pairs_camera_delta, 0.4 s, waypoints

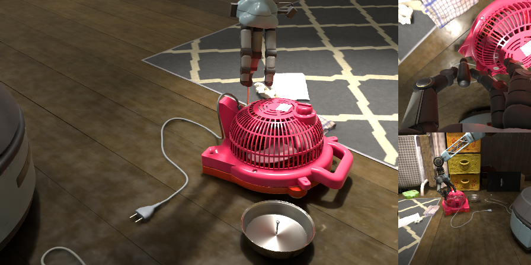R 128 -178 1201, -8 87 49, 12 50 -86, 19, tips 0 -24 175, 30 94 176, 0 18 177, -30 94 176. Camera 707, 1 -85 -53

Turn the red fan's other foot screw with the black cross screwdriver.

position x=-3 y=+0 z=+0 rotation rx=+1.7 ry=+33.5 rz=+19.9 grip=-15 thumb thumb_x=+0 thumb_y=+14 thumb_z=-5 index index_x=+0 index_y=+0 index_z=+0 middle middle_x=+0 middle_y=-22 middle_z=-9
